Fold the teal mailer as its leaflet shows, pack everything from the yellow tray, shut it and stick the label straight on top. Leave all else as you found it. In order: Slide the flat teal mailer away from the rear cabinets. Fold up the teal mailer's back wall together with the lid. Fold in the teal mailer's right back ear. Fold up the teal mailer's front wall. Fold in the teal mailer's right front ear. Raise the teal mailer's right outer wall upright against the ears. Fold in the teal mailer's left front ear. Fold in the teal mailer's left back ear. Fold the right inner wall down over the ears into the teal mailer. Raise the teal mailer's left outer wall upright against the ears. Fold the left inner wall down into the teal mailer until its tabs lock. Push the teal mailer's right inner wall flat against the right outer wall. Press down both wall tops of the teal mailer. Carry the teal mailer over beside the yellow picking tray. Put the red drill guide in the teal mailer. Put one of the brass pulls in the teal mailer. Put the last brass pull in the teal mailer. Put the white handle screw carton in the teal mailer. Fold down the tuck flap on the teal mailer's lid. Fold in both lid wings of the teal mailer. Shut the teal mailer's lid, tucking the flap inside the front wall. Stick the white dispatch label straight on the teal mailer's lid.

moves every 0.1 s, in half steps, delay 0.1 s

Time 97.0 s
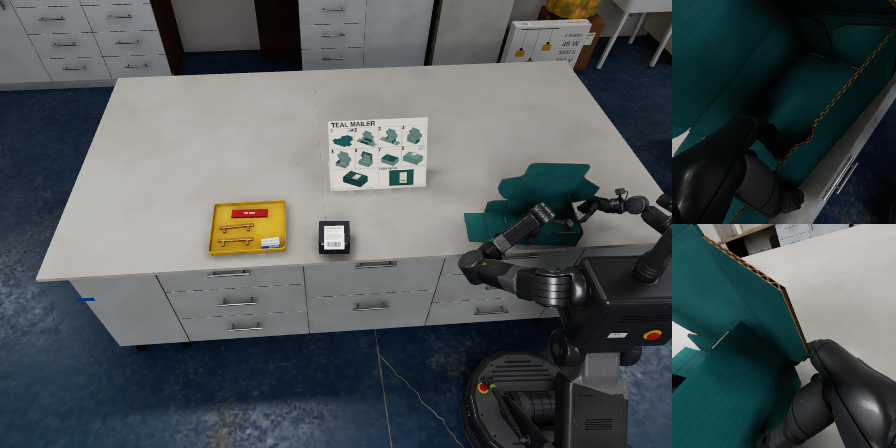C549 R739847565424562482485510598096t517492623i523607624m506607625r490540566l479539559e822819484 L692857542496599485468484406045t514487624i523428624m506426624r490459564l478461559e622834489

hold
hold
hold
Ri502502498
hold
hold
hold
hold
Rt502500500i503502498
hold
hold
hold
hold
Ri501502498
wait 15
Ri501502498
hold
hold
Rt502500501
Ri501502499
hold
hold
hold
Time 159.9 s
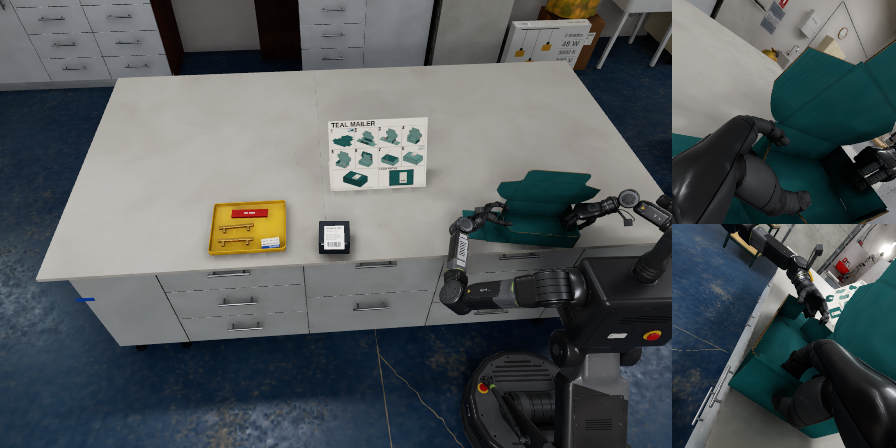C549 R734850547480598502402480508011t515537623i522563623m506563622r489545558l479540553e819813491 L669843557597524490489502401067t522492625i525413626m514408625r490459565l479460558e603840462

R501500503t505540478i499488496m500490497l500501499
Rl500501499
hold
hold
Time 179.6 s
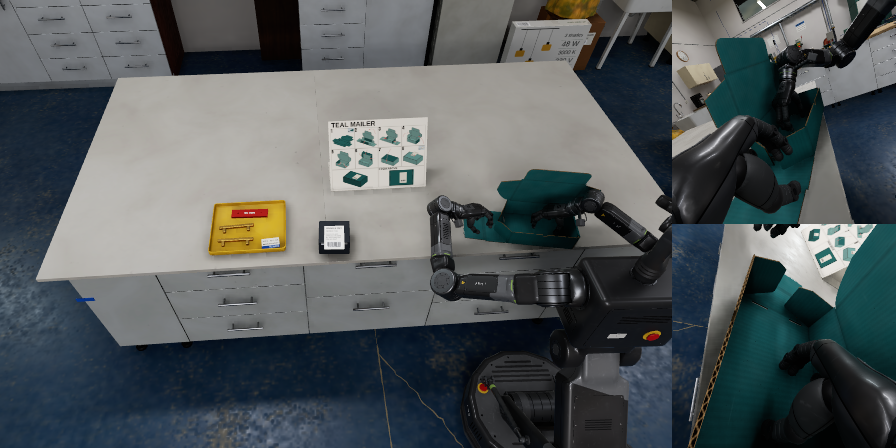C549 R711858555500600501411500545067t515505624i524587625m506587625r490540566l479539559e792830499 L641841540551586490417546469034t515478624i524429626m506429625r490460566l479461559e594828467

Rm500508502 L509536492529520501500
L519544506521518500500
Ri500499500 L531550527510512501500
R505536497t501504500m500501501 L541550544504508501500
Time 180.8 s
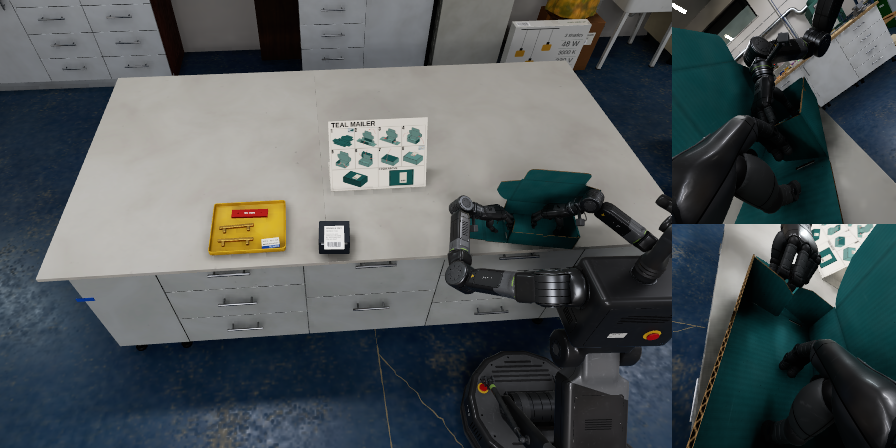C549 R711858555500600500411500545066t515504624i524587625m506584624r490540561l479540555e792830499 L668854551549587500413549495033t515478624i524430625m506429625r490460566l479461559e611835479

Rr500501501l500501501 L494498500
Rt500504500r500500502l500500502 L435492526i500498500
Rm500503500r500500502 L392488535500498500500
Rt500503500r500500502l500499502 L385488525500496500500
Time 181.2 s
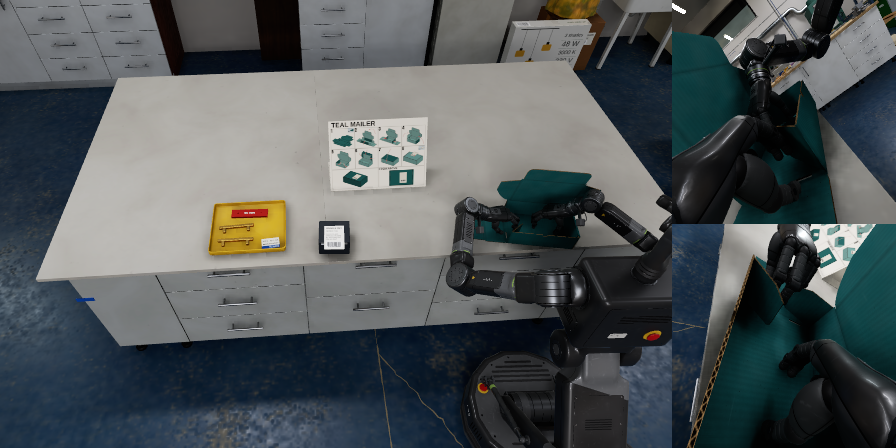C549 R711858555499600500411499545066t515505624i524587626m506584625r490541561l479540555e792830499 L668854550549587501413549495034t515478624i523429626m506428625r490460566l479461559e610835478

Ri499500500 L389490532499488496500
Rr500500502 L396494551500478494500i500501500
Rm500501501l500500501 L400504557501476498500
Rt501503501 L406514546499480504500
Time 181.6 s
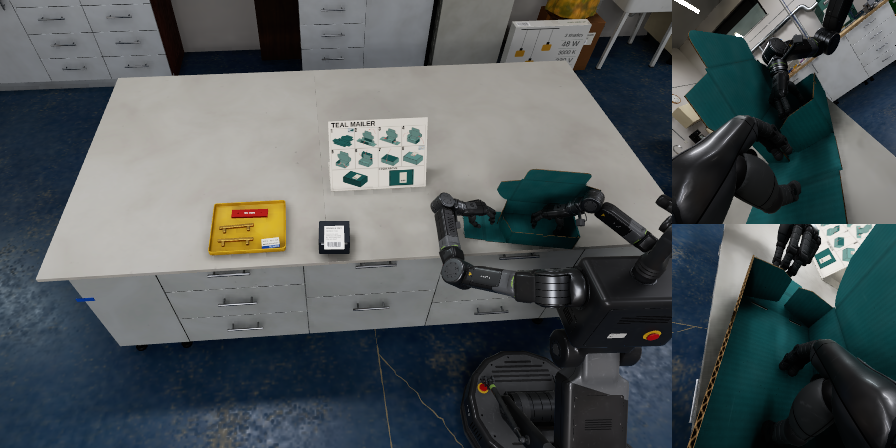C549 R711858555499600500411499545067t514504624i523587625m506586625r490541563l478539557e792830498 L646851557552585505415552488035t515478624i523428626m506428625r490460566l479461559e606829481

L430516528498488506500
L461514511498494506500
Ri500501500l501500501 L487510502
hold
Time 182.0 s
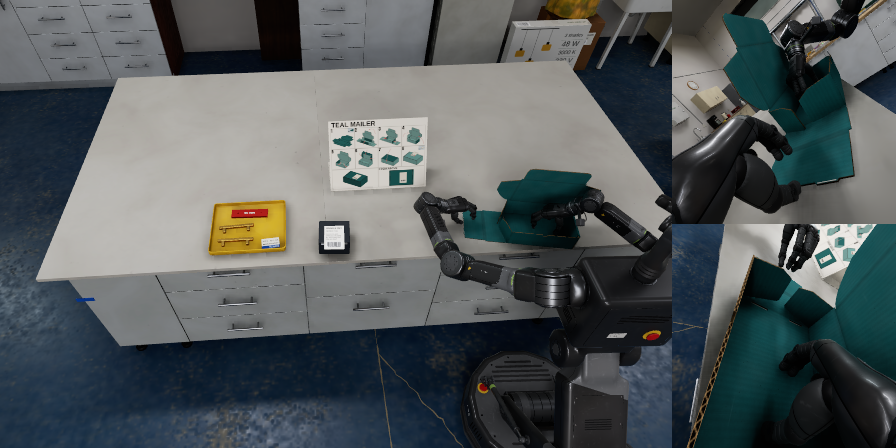C549 R711858555499600500411499545067t514504624i523586625m506586625r490541564l478539558e792830499 L632854563550586509416550480034t515478624i523429625m506428625r490460566l479461559e605824484

hold
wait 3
L501500503
L501500504
hold
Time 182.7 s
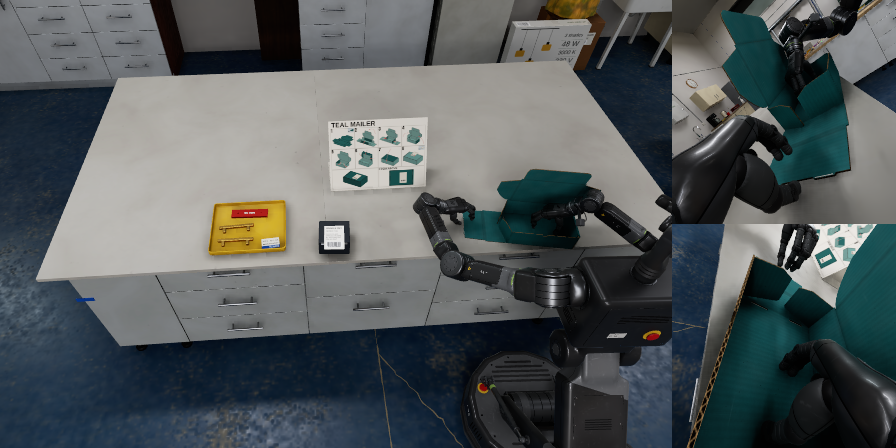C549 R711858555500600500411499545067t515504624i524586625m506586625r490541564l479539559e792830499 L631855563549587509415549480034t515478624i523429625m506428625r490460566l479461559e605824484

hold
hold
L512506502504500501500
L521510500
L526510498504500499500
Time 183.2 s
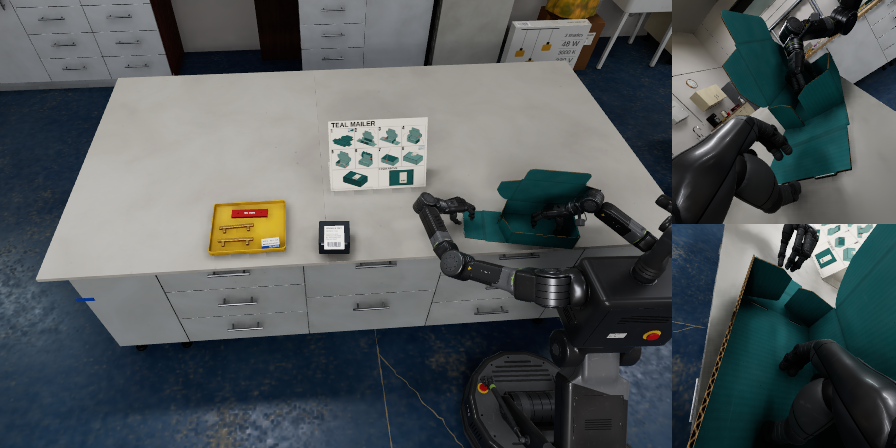C549 R711858555500600500411499545067t515504624i524586625m506586625r490541564l479539559e792830499 L631855563548587510415549480034t515478624i523429625m506428625r490460566l479461559e605825484

L523504499
L519504500500500500500
L515502500501500498500
L506504500503500484500
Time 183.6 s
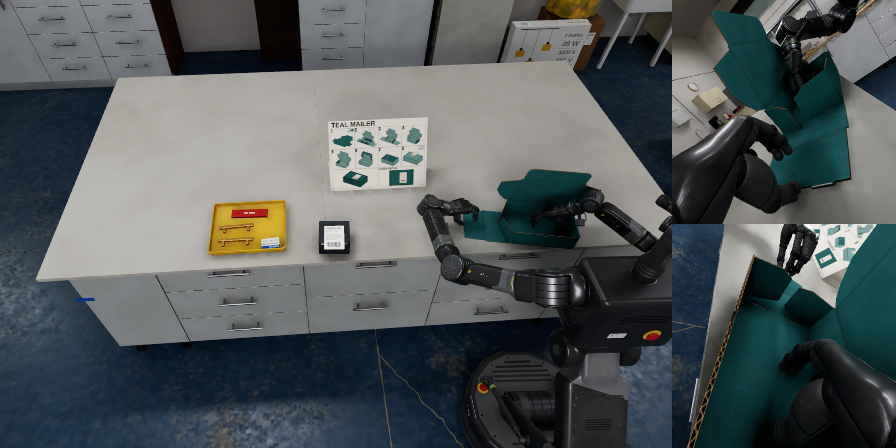C549 R711858555500600500411499545067t514504624i524586625m506586625r490541564l479539559e792830499 L635856563548587512415550481035t514478624i523429625m506428625r490460566l479461559e605827482

L498504499505500470500
L494506500508502461500
L494506500509502459500t502498501
L494508500509500459500t503498501
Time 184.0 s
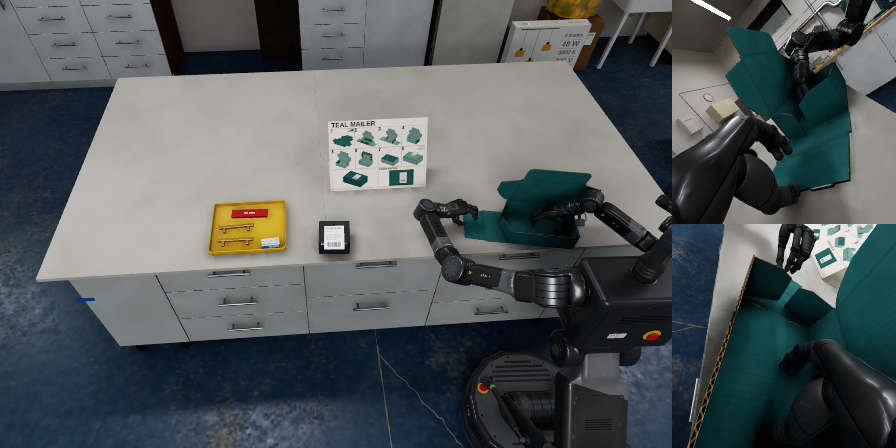C549 R711858555500600500411499545067t514504624i524586625m506586625r490541564l479539559e792830499 L635855562561578515424563483036t514479624i523429625m506428625r490460566l479461559e607828483

L496506499509500459500t503498501
L498502499507500464500
L504494499504502474500
L508486500503502482500
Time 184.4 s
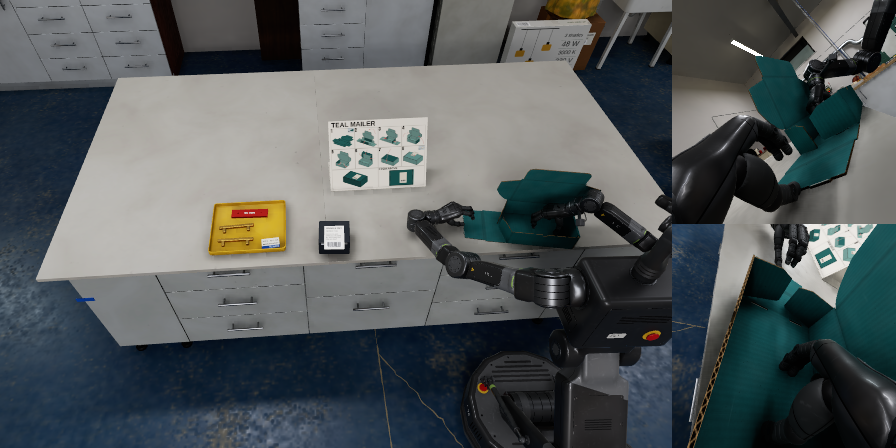C549 R711858555500600500411499545067t514504624i524586625m506586625r490541564l479539559e792830499 L632854562579559519443581487035t514479625i523429625m506428625r490460566l479461559e611827488

L510476501502502486500t503496499
L515466500502500494500t504493499
L523460501499500504500t504491499e484528464
L534458500496500511500t505489498e479526460
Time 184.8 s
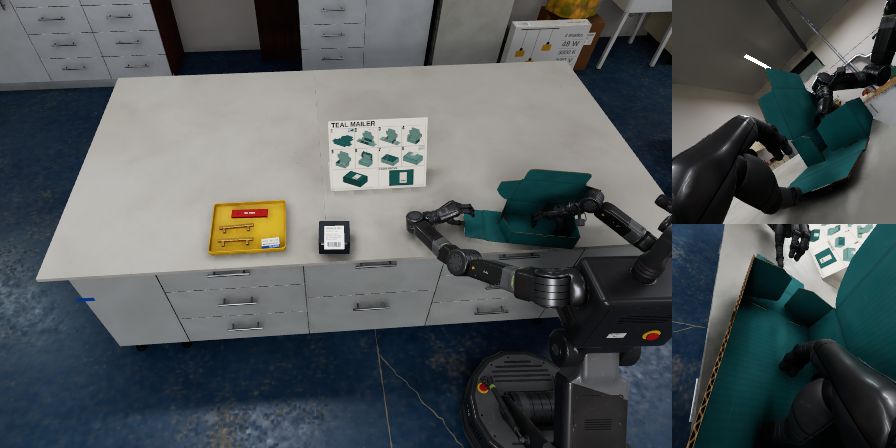C549 R711858555500600500411499545067t515504624i524586625m506585625r490541564l479539559e792830499 L633850562583552519449585489040t513484625i523429625m506428625r490460566l479461559e612827488

L542458501495502515500t505488498e481518467
L550460501494502519500t506488498
L548472500493500523500t504493499i500503500m500503500
L513506506495500517500t501502501i500505500m500505500
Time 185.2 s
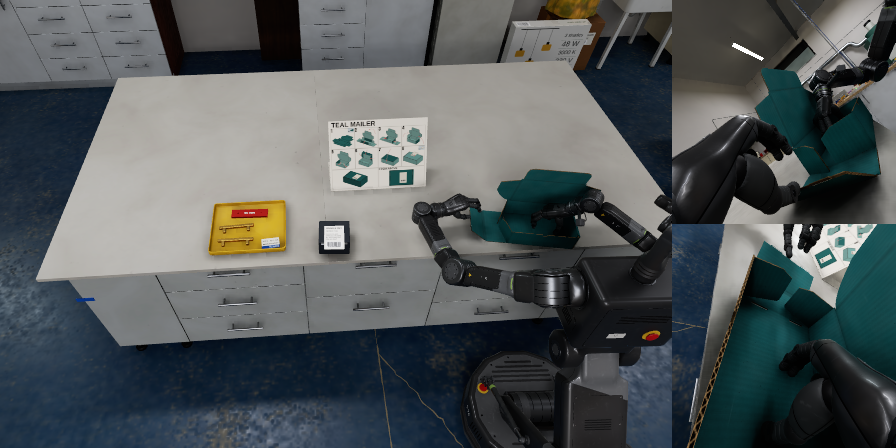C549 R711858555500600500411499545067t514504624i524586625m506585625r490541564l479539559e792830499 L637841561577562518440579487033t514476624i523429625m506428625r490460566l479461559e607830481

L467540511497500510500t500505501i500505500
L448570513i500505500m500505500
L457576510t500502500i500505500m500505500
L478562504i500505500m500505500
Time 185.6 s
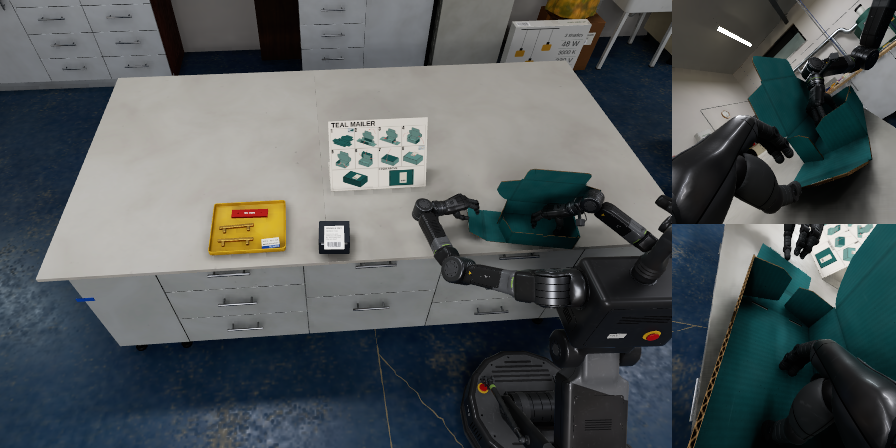C549 R711858555500600500411500545067t515505624i524587625m506586625r490541564l479539559e792830499 L634847562571568517433573485030t515479624i523434626m506433625r490460566l479461559e607828483

L496542501i500506500m500505500
L513524498501500498500i500506500m500505500
L522514496500500494500i500506500m500505500
L522500496501500490500i500506500m500505500
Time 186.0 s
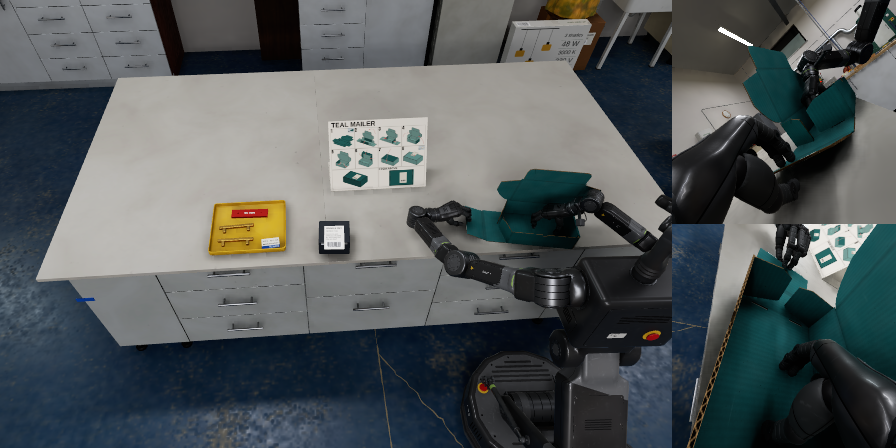C549 R711858555500600500411500545067t515504624i524587625m506586625r490541564l479539559e792830499 L632856562572568517434574486019t515474623i524441626m506440625r490460566l479461559e609826487

L518486497502500488500i500506500m500505500
L519470500501500490500m500505500
L521460500m500505500
L516468501t501489499i499505498m500503498r500500499
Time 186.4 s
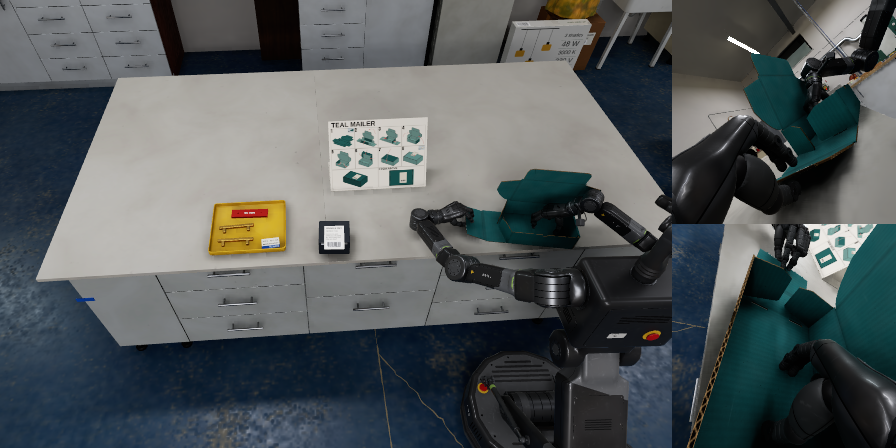C549 R711858555500600500411500545067t515504624i524586625m506586625r490541564l479539559e792830499 L636853562576562518439578487017t515479624i524448626m506446625r490460566l479461559e610830484

Lt502476494i497510495m499507495r500500497l500500498
Lt503465489i496515493m499512492l500500497
Lt503470488i497512494m499511493r500500497l501500497
Lt503473489i497514494m500513493r500500497l501499497
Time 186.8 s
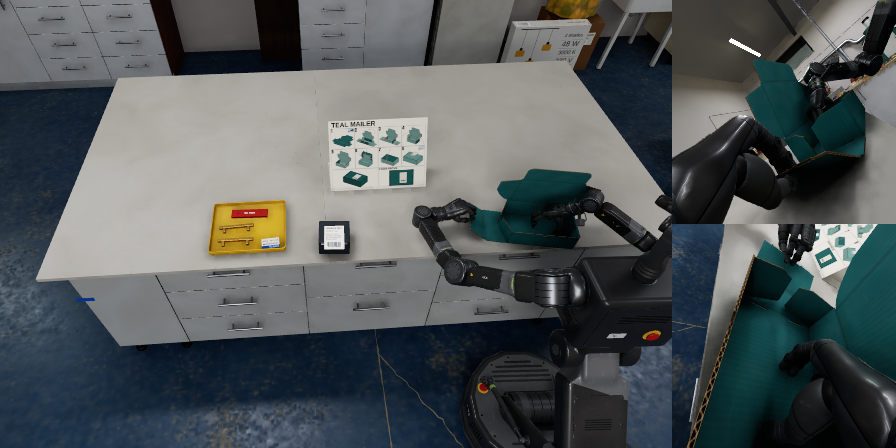C549 R711858555500600500411499545067t515504624i524586625m506586625r490541564l479539559e792830499 L637849561577562518440579487000t515467622i522455623m505451623r490460564l479461558e610831482

L511478504498500508500t504473488i497514493r500500497
L531440501495502524500t504472488i496516492m499515493r500500497l500500498e474490483
L555410498493504536500t504470487r500500497l500500498e466482481
L575406496492502537500i496514493l500500498e471476493
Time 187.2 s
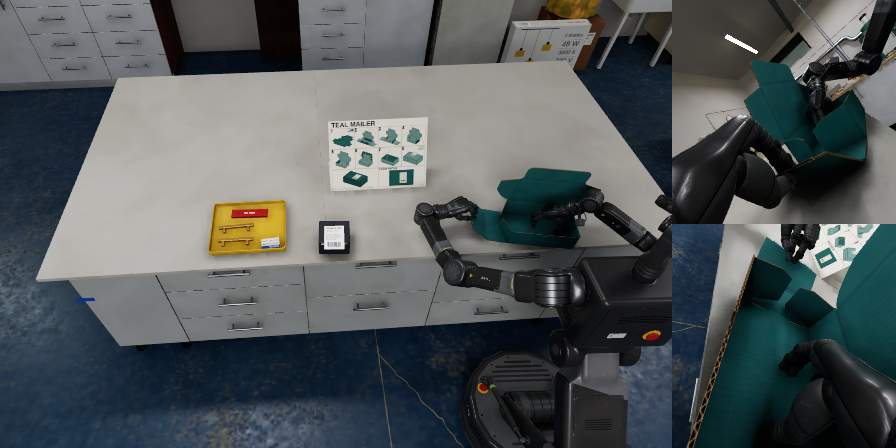C549 R711858555500600500411499545067t515504624i524586625m506586625r490541564l479539559e792830499 L639845561573567516435575486000t515467623i522456623m506452623r490460561l479460555e608831481

L558444497494500527500t502484495i498506497m499507496r500500499l500500499
L516492503496500511500t500499500i500499500m500500499r500500502l500500501
L481528507500500494500t501500500i500498501m499499499r500500502
L477542507503500484500t501500499i501495502m500498499
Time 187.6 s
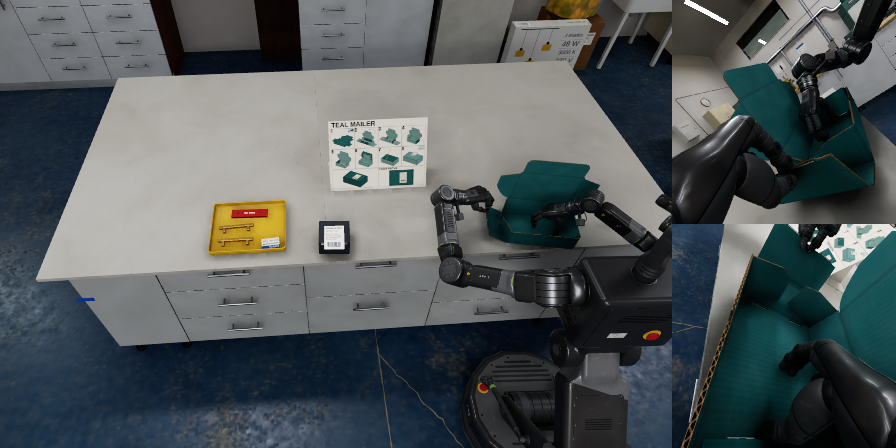C549 R711858555499600500411499545067t515504624i524587625m506586625r490541564l479539559e792830499 L648835560558580513421560484000t514470624i522457623m506452624r491460559l479460553e604828480

L495540503504500480500t501500499i500496501m500498500
L515526500505500476500t501501499i501494501m500497500
L532512498505502472500t501507500i501486501m500487501r500500502l500500502
L543502497505506470500t501513501i502477502m500481501l500500503
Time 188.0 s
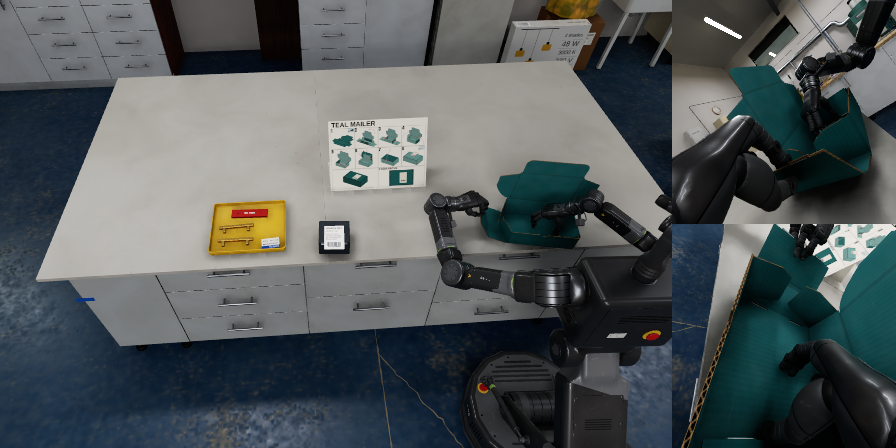C549 R711858555500600500411500545067t515504624i523586625m506586625r490541564l479539559e792830499 L646841561568572515430570486004t514472623i522455624m506449624r491460561l479460554e607831479

L556510496506510466500t501514501i501480501m500483501l500500503
L564524495504510466500t502510501i501486500m500490501r500500502
L556542495502510473500i500493500l500500502
L532548498500508492500t505497500r500500502
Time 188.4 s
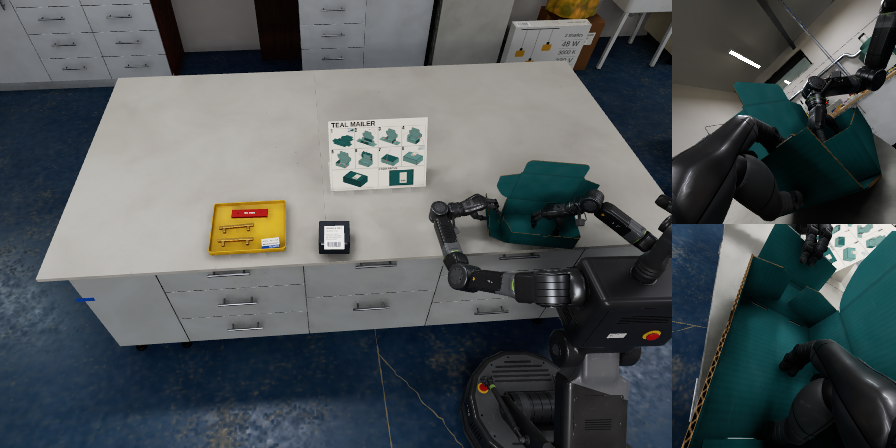C549 R711858555500600500411500545067t515504624i523586625m506585625r490541564l479539559e792830499 L655842559582555514446584492044t512491624i523432626m506430625r491460563l478460557e615837480

L507552504498508512500t506490501i500503500r499500502l500501502
Rt501508500i501501500m501502500 L482546509496508526500t506476499i499509498m500505498r499499500l501500500
Rt501512500i500499500m501500500r500500499l500500498 L455540511493506536500t505465495i499514496m500511496r500499498l501500497
Rt501514500i500497500m500498500r500500497 L433532513494502540500t505463491i498515495m499514495r500500497l501500497
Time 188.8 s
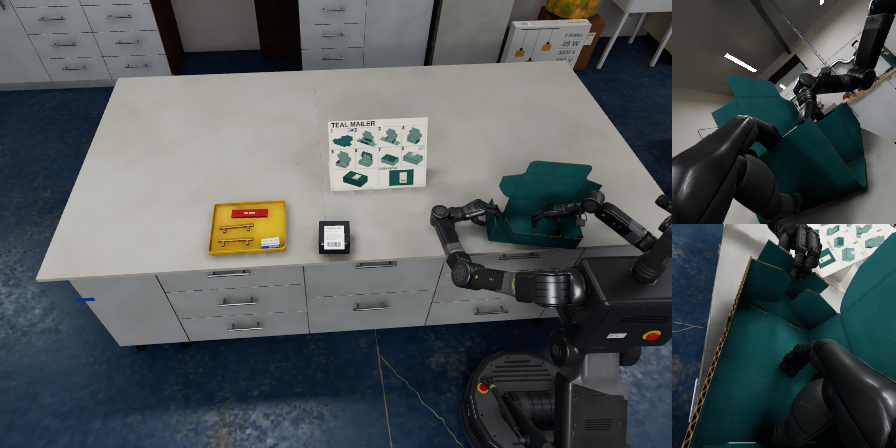C549 R711858555499600501411499545070t514501624i523586625m506585625r490541564l479539559e792830498 L656850560580559510442581494040t513487624i523433625m506430625r490460565l478461559e617836483

R504534495t501512501i500497501m500498501l500500497 L436522511496500534500t503479494i499509497m499508497r500500497l501500497
Rt501511501i500498501m500499501r500500497 L462516507t499516504i501487503m500490503r500500502l500500502
Rt501510501l500501498 Lt498523507i501488502m500493502r499499505l500500502
Rr499501499 Li501490501m500495501r499498506l500501502
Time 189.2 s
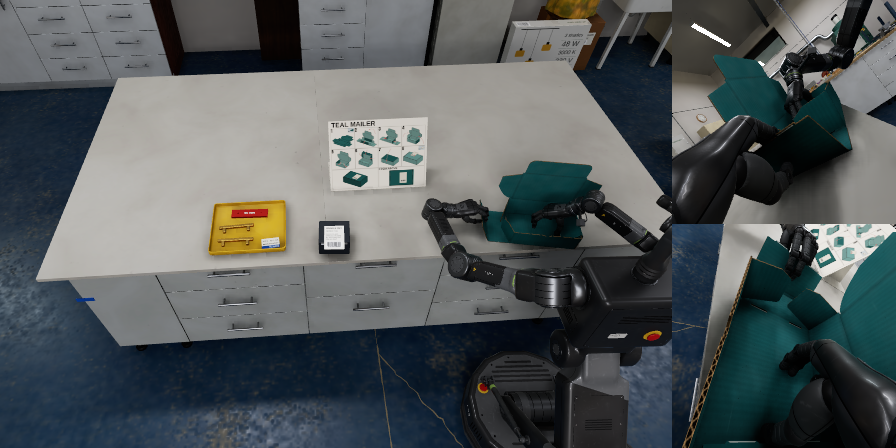C549 R712858555499600501411499545070t514502624i523587625m506586625r490541561l479539556e792830498 L646854561567573507427568493011t517458619i523434625m506431625r491461561l479461556e613829487

Rt501513500i500497500m500498500r499501499l500501499 Lr500499504l500500502
Rt501515500i500496500m500497500r500501498l500501498 Li500501500r500499504
Rt501516500r500501497 Li500503500m500503500
Rt501515500i500497500m500498500l500501498 Lm500504499
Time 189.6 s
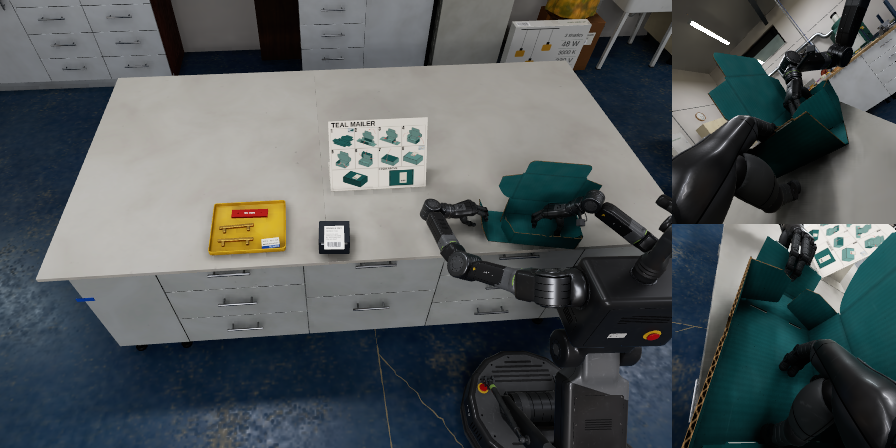C549 R711858555499600501411499545070t514501624i523586625m506585625r490541560l478541554e792830498 L645855561567574507426567493037t515477624i524425626m506424626r490460567l479461559e612829487

Rt501511500i500498500m500499500 Lt500501500i500502499m500505499r500500501
Rt501508501m500500501l501500500 Li499503500m500506499r500499500
Rt501506501i501500501m500501501r500500501l501499501 Li499503500m500507499r500500499
Rt501504501r500499502l501499502 Lt499502501i499503500
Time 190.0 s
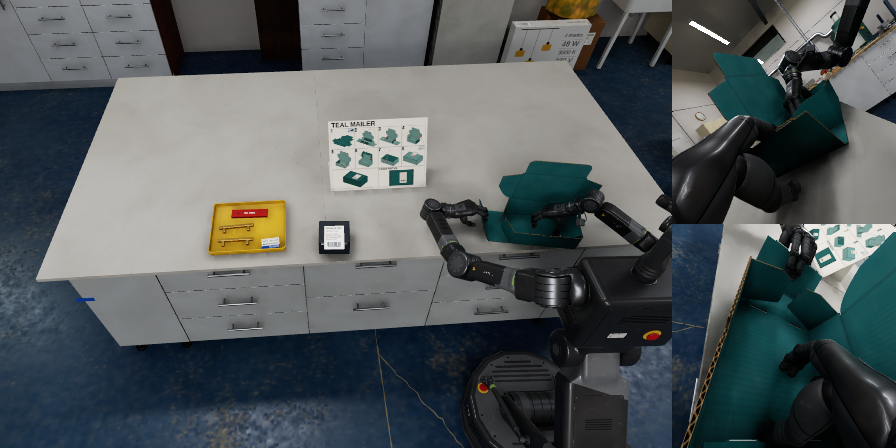C549 R711858555499600500411499545064t514505624i523586625m506584624r490542557l478542552e792830499 L645855561567574507426567493037t515477624i524427625m507424626r490460568l479461560e612829487

Rm501502500r500499503l500499503 L499482502m499508498
Rt501503500r500499503l500499503 L496450501m499508498r500499500e479488493
Ri500501500r500499503 L487426502i500503500e473480494
Rr500500503l501499502 L476424503t500499499i500503499m500509497r500499500e473476500
